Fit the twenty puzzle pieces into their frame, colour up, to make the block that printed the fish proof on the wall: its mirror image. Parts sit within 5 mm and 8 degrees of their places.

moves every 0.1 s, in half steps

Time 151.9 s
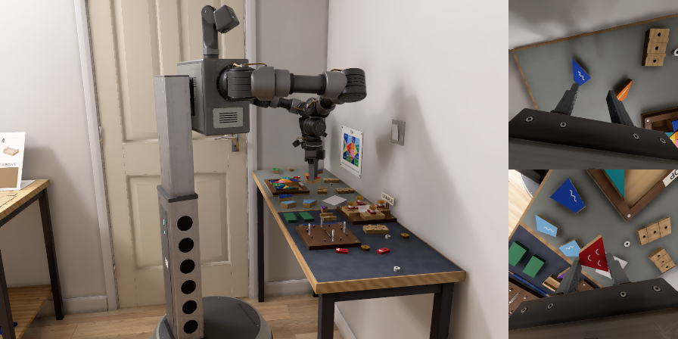C513 R556606650500600500537500593046e581509600 L576616766518598495474500403052e505526763

R457502604501462502500 L533522531500466496500
R456508604501462502500 L521526521501472497500
R456508604502464499500 L511524513501480497500
R456510604502464499500 L504516504501488497500
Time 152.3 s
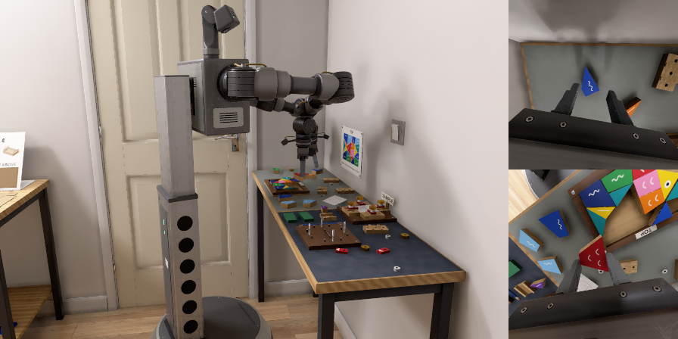C513 R548607672500600500511500599046e576511622 L579621770521598498492500400052e510530754

R456514604500464500500e452506602 L500508504
R457520599500464500500e448508595 L499502503500498500500
R463526587502468499500e447514586 L500500500
R475530562502474499500
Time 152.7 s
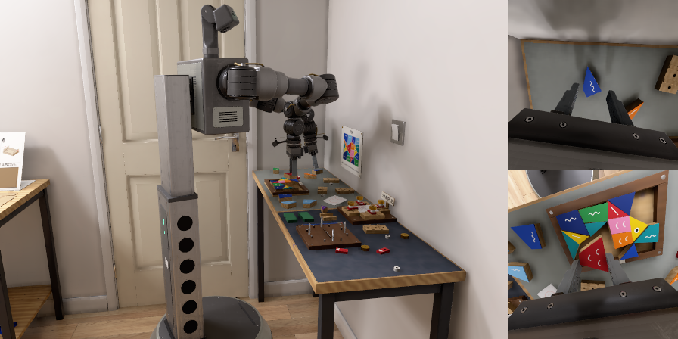C513 R539612691500600500487500599046e566513642 L579621770521598498494500400052e511531752

R484530539502480499500
R492524520502488499500
R497512508
hold
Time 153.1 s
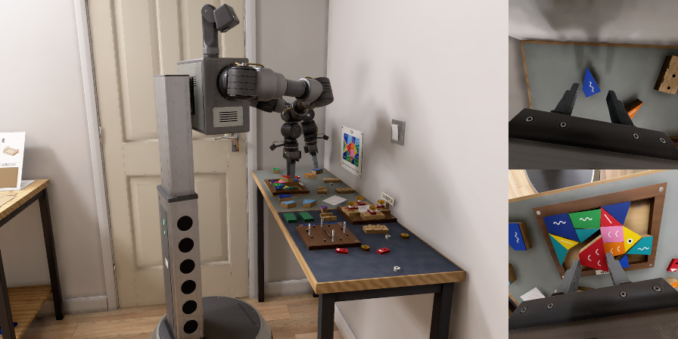C513 R538616695500600501480499598046e561516647 L579621770521598498494500400052e511531752

hold
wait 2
R498508496
R496516496498500501500
R496522496 L500506500
